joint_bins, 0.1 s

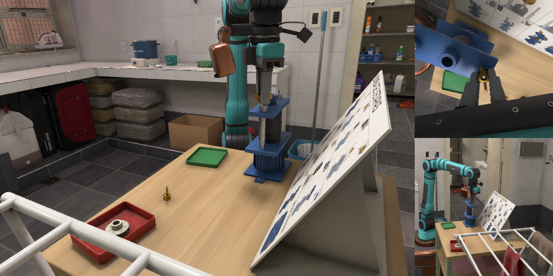R joints -10 3 90 0 86 82, 684 114 1015, 0 0 -100, 95 32 0, 17. Camera 1333 107 1170, -91 -18 -36, -18 98 -5

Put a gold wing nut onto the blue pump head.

128 128 128 128 128 170 0
